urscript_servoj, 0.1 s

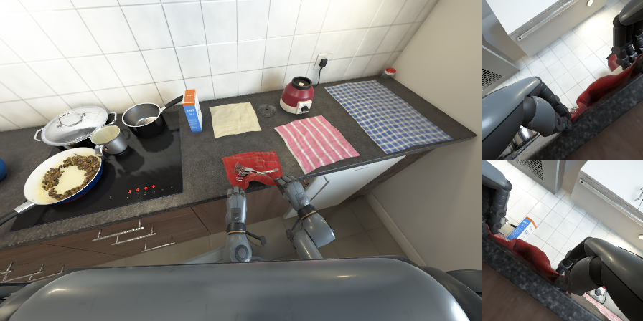R joints -37 16 -20 108 -16 24 20, 423 -167 918, 75 31 -59, 55 21 81, 0, tips 17 41 124, 25 60 125, 6 52 126, -13 49 121. L joints -2 25 -72 92 -92 -74 113, 392 -3 918, 81 3 -58, -58 -1 -81, 0, tips 17 -37 125, 24 -51 125, 6 -51 126, -13 -47 121. Torso joints 777. Base. Head -2 55. Camera 122 -2 1520, 57 -2 -82, -3 -100 0
servoj([-0.6390, 0.2785, -0.3482, 1.8776, -0.2878, 0.4171, 0.3420]) # right
rq_move(255) # right
set_thumb([0.017, 0.041, 0.124]) # right
set_index([0.025, 0.060, 0.125]) # right
set_middle([0.006, 0.052, 0.126]) # right
set_ring([-0.013, 0.049, 0.121]) # right
servoj([-0.0303, 0.4318, -1.2554, 1.6074, -1.6005, -1.2943, 1.9709]) # left
rq_move(255) # left
set_thumb([0.017, -0.037, 0.125]) # left
set_index([0.024, -0.051, 0.125]) # left
set_middle([0.006, -0.051, 0.126]) # left
set_ring([-0.013, -0.047, 0.121]) # left
set_torso([0.777])
set_base([0.000, 0.000, 0.0000])
set_head([-0.0334, 0.9612])

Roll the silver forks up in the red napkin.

servoj([-0.6418, 0.3275, -0.3609, 1.9606, -0.3061, 0.2788, 0.3966]) # right
set_thumb([0.019, 0.059, 0.118]) # right
set_index([0.024, 0.050, 0.122]) # right
set_middle([0.006, 0.045, 0.122]) # right
servoj([-0.0548, 0.4486, -1.2360, 1.6961, -1.5279, -1.2524, 1.8867]) # left
set_thumb([0.019, -0.059, 0.117]) # left
set_index([0.023, -0.039, 0.120]) # left
set_middle([0.006, -0.045, 0.123]) # left
set_ring([-0.013, -0.048, 0.120]) # left
